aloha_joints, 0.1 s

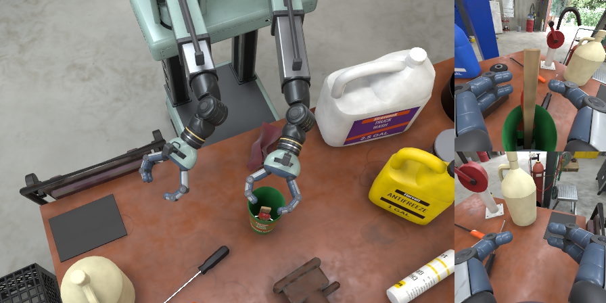R joints 8 97 89 -54 -65 158, 644 -437 241, 38 -79 -47, -91 -42 -3, 52, tips 0 -35 132, 12 33 133, -12 34 133. L joints -19 92 192 57 -29 33, 797 -199 249, 69 -68 -24, -69 -72 4, 53, tips 0 36 132, 12 -34 133, -12 -34 134. Torso joints 681. Camera 1124 -434 1362, -41 16 -90, 38 93 0
[-0.339, 1.600, 0.192, 0.993, -0.508, 0.573, 0.42, 0.000, 0.036, 0.132, 0.012, -0.034, 0.133, -0.012, -0.034, 0.134, 0.144, 1.700, 0.089, -0.943, -1.127, 2.749, 0.41, 0.000, -0.035, 0.132, 0.012, 0.033, 0.133, -0.012, 0.034, 0.133, 0.681]

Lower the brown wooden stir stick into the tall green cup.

[-0.326, 1.619, 0.175, 0.979, -0.530, 0.589, 0.42, 0.000, 0.037, 0.133, 0.012, -0.034, 0.133, -0.012, -0.034, 0.134, 0.144, 1.700, 0.089, -0.943, -1.127, 2.749, 0.41, 0.000, -0.035, 0.132, 0.012, 0.034, 0.133, -0.012, 0.034, 0.134, 0.681]
